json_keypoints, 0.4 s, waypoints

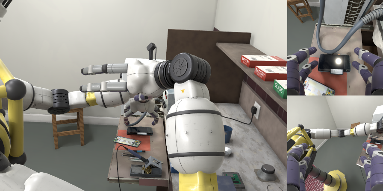R 492 -109 568, -20 90 -38, 94 6 -34, 202, tips 29 -117 235, 29 116 235, -29 116 235, -29 -116 235. L 967 426 92, 27 47 -84, 86 -51 -1, 141, tips 29 83 235, 29 -83 235, -29 -83 235, -29 83 235. Camera 31 -970 920, 52 77 -37, 84 -55 4
{"right": {"points": [516.0, -216.8, 614.2, 387.7, -116.0, 606.1, 595.4, -101.6, 530.0], "thumb": [29.5, -116.6, 234.6], "index": [29.5, 116.4, 234.7], "middle": [-29.5, 116.4, 234.7], "ring": [-29.5, -116.4, 234.7]}, "left": {"points": [934.0, 369.8, 192.7, 1035.8, 385.4, 91.5, 897.7, 467.3, 92.6], "thumb": [29.5, 83.5, 234.5], "index": [29.5, -82.7, 234.9], "middle": [-29.5, -82.7, 234.9], "ring": [-29.5, 82.7, 234.8]}}

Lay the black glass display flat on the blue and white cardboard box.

{"right": {"points": [516.2, -216.7, 614.1, 387.9, -115.9, 606.1, 595.7, -101.5, 529.9]}, "left": {"points": [929.7, 376.2, 153.0, 1033.4, 389.0, 53.1, 896.9, 474.2, 52.0], "thumb": [29.5, 83.7, 234.9], "index": [29.5, -83.0, 234.8], "middle": [-29.5, -83.0, 234.8], "ring": [-29.5, 83.0, 234.8]}}
